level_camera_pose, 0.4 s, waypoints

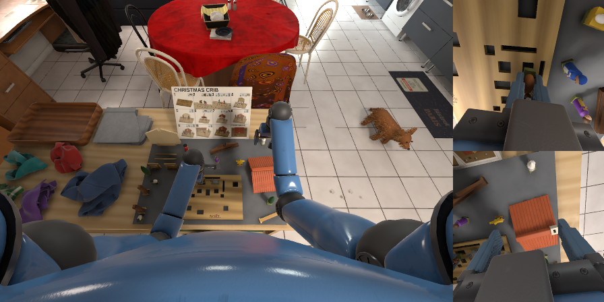R 186 700 456, 0 99 10, 100 0 0, 94. L -128 840 326, 0 100 1, 11 -1 99, 17. Base. Head 0 60. Camera 910, 0 87 50, 100 0 0
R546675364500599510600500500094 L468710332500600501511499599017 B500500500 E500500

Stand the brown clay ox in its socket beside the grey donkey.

L468712331499600501500499600000
